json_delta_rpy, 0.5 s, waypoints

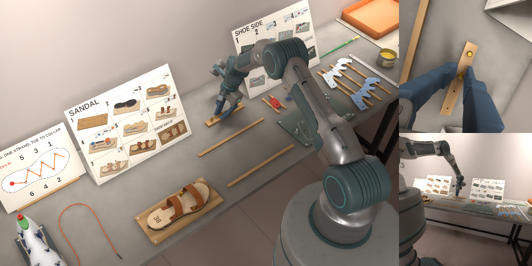R 728 103 38, 7 24 -97, 90 40 17, 18. Base. Camera -464 573 1354, 63 -20 -75, -31 -95 0

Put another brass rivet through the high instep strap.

{"arm": {"position": {"x": -0.9, "y": 1.6, "z": -7.2}, "rotation": {"roll": 0.0, "pitch": -0.1, "yaw": 0.0}}, "base": {"forward": -0.2, "left": 0.5, "turn_left": 0.0}}
